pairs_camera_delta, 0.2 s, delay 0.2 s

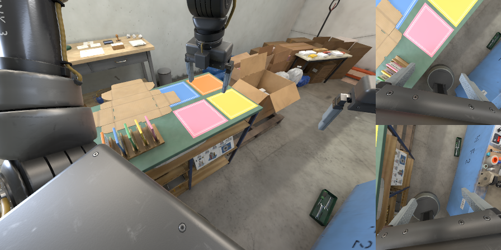R 382 14 277, 26 62 74, 82 26 -51, 110. L 63 -138 410, 10 54 84, 84 40 -36, 110. Base. Head 33 48. Camera 546, 0 -66 -75

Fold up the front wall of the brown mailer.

R: position x=-1 y=-1 z=+0 rotation rx=+0.0 ry=+0.0 rz=+0.0 | L: position x=-1 y=+0 z=+1 | base forward=+29 left=+3 turn_left=+14.2
